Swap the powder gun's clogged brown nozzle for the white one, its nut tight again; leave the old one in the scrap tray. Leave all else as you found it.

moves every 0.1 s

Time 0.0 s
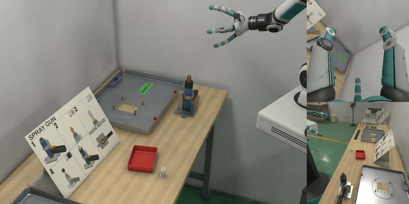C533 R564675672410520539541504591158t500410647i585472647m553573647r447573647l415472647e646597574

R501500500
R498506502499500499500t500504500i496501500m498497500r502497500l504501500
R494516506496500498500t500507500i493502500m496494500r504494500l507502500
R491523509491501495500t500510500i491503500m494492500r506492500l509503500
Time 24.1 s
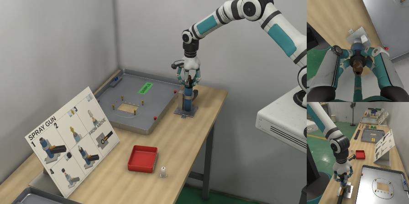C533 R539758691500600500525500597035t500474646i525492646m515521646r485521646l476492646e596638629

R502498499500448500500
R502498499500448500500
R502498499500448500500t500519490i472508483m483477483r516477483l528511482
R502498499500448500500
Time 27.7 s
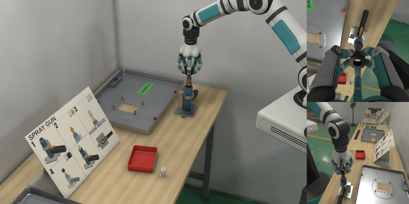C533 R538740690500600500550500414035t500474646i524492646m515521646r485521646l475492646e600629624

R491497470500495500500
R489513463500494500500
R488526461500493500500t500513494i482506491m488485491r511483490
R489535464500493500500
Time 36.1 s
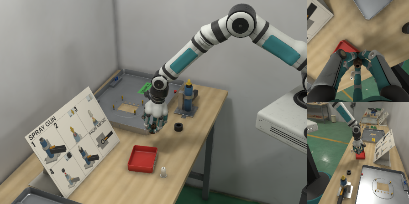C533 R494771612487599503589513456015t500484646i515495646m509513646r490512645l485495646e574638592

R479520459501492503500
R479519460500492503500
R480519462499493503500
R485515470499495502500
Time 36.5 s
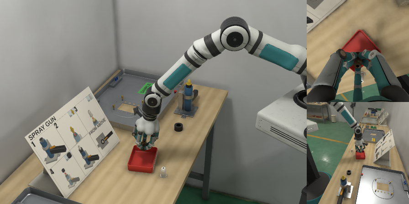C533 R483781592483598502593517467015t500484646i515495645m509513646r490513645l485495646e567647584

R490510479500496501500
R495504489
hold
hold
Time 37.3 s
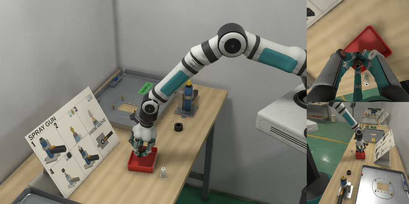C533 R480786588482598501594517470015t500484646i515495645m509513646r490513645l485495646e565652581

R499517500
R500516500
R501515500
R502513500t500511494i486505491m492487491r509489492l515503491
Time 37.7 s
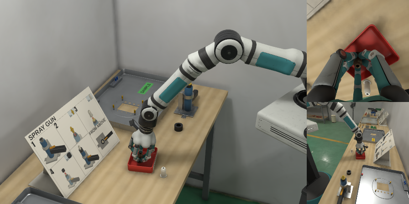C533 R480793588482598501594517470015t500484646i515495645m509513646r490513645l485495646e563658581

R502507500t500504499i495502498m497496498r503496498l505501498
Rt500499500i501500500m500501500r499500500l499500500
Rr500501500
Rt500500499m501501499r500501499
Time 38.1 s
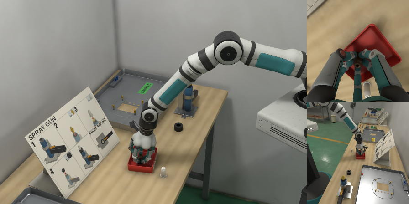C533 R480795588482598501594518470019t500482646i517495646m510514646r489514646l483495646e562659581

Rt500500499i501500499r500501499l500500499
Rt500497500i503499500m502502500r498502500l498499500
Rt500494500i506498500m504505500r497505500l495498500
Ri506498501m503504501r497505501l494498501
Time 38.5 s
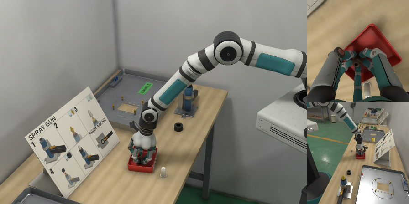C533 R480795588482598501594517470027t500478646i520493646m513517646r487517646l480494646e562659581

Ri504499501l496498501
hold
hold
R502488500t500500501m501501500
R503477500t500497501i502499500m502503500r498502500l498499500
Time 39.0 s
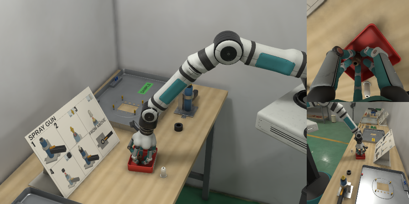C533 R480793588482598501594518470032t500476646i523493647m514519646r486519646l477492647e563658581

R505472499500501500500t500494500i506498500m504505500r496505500l494498500
R509474497500502501500t500491500i509497500m505507500r495507500l491498500
R514479494499506504500t500490500i511497500m506509500r494509500l489497500
R518485492498510506500t500491500i510497500m506508500r494508500l490497500
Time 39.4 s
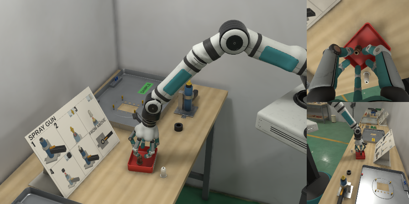C533 R482783588480598502592519467045t500469647i529491646m518524646r482525646l471491647e567647580

R520491490497513507500i506498500l494498500
R521494489496514508500
R522495489495514509500
R522496490495514509500
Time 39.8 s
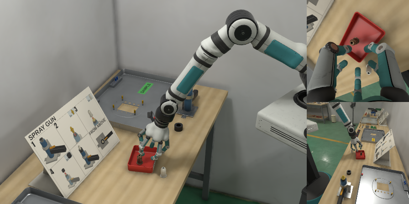C533 R491779582468595502579528446061t500461646i537488647m523531646r477531646l463488647e572637578

R522498490494514508500
R521499489494513508500
R522499489493513509500
R522499489493513509500
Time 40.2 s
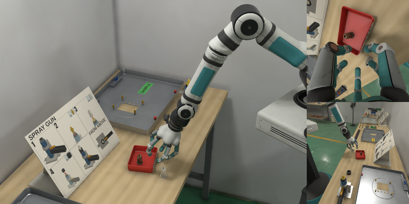C533 R500779578456590501562532428061t500461646i537488647m523531646r477531646l463488647e576632576

R522499489492512508500
R522499489491512508500
R522500489491512508500
R522500489491511508500
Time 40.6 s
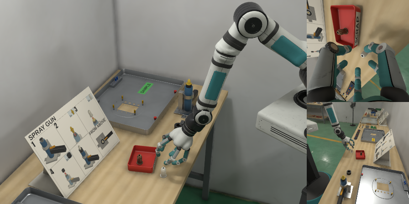C533 R509779573445583500543528414061t500461646i537488647m523531646r477531646l463488647e577630573

R521499490493507506500
R519499491496503504500
R512499495498501502500
R505500498
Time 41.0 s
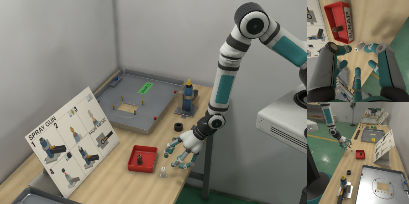C533 R516779569440580498535524409061t500461646i537488647m523531646r477531646l463488647e578630571

hold
hold
R495508500t500501500i498500500m499499500r501499500l502501500
R488517500t500505500i495501500m497497500r503497500l505502500
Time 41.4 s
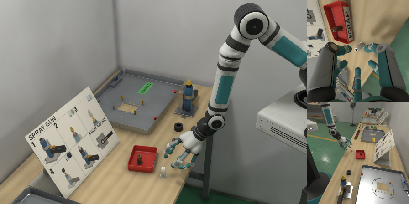C533 R515780569440580498535524409061t500461646i537488647m523531646r477531646l463488647e576631571

R487520500
R488518500t500505500i495502500m498496500r502497500l505501500
R490516500t500505500i495502500m498496500r502496500l505501500
R491515500t500505500i495502500m497495500r503495500l505501500
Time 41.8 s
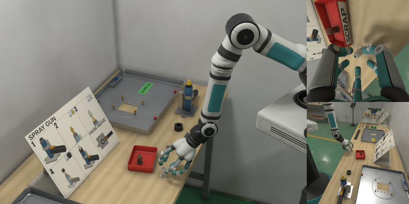C533 R509789569440580498535524409050t500468646i531490647m520527646r480528646l469490647e570640571

R492514500t500507500i493502500m495494500r505493500l507502500
R493512500t500509500i491503500m494492500r506492500l509503500
R497507500t500511500i489504500m493491500r507491500l511504500
Rt500511500i489504500m493490500r507491500l511504500
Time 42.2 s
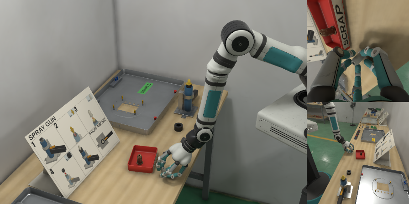C533 R506795569440580498535524409030t500478647i522493647m514519647r486519647l478493647e567645571

Rt500505500i495502500m497496500r504494500l506502499
Rt500504500i499500500m500500499r503496500l501500499
Rt500504498i493502496m496494496r504495497l507502496
Rt500512493i481506489m489484490r510486490l518506490
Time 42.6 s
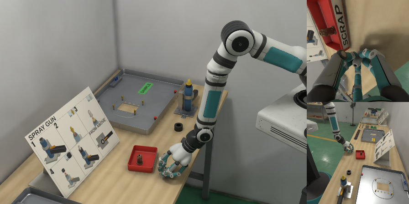C533 R506795569440580498535524409020t500483647i518494648m512516647r489515647l482494647e567645571

Rt500516490i475508484m485479486r514481485l524508485
R501499500i477508486m487481487l521508487
Ri478508486
Rm487481486
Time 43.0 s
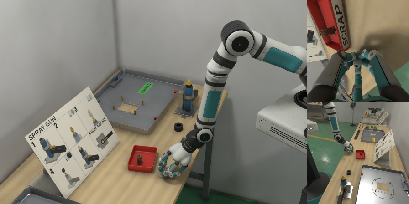C533 R506795569440580498535524409016t500486646i515494646m510514646r491514646l486495646e567646571

Ri478509485r512481485
hold
R501497500
R502487502500501500500t500515491i477509484m487480485r513480485l521508486
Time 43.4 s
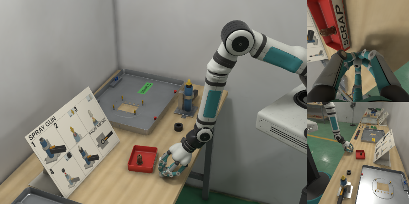C533 R506794569440580498535524409016t500486646i515494646m510514646r491514646l486495646e567645571

R503476506500502500500
R506470518500504499500
R510468531500506498500
R511470540500508497500
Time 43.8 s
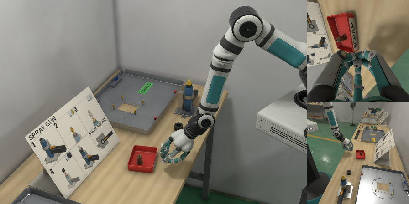C533 R509781579441581502529523407016t500486646i515494646m510514646r491514646l486495646e574634576

R512473544500510495500
R513475546500510494500i477510484m487479485l521509487
R513476547499510494500
R513476547499511495500
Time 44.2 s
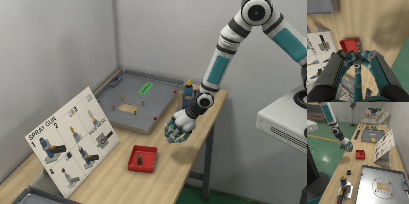C533 R514771600449586509516520403016t500486646i515495646m510514646r491514646l486495646e584624585

R513477547499511494500
R513478547499511494500
R513478548499511494500
R513478549498510495500i478511484l520509487
